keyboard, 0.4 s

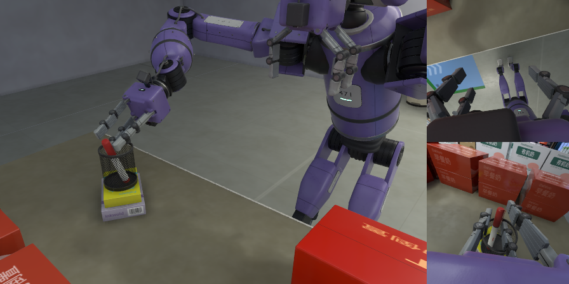R -232 349 722, -47 37 -80, -86 0 50, 29. L 173 202 659, 0 100 0, -75 0 67, 128. Camera 530, -1 44 90, 100 1 0

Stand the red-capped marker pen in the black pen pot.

R> d3 r5 w6
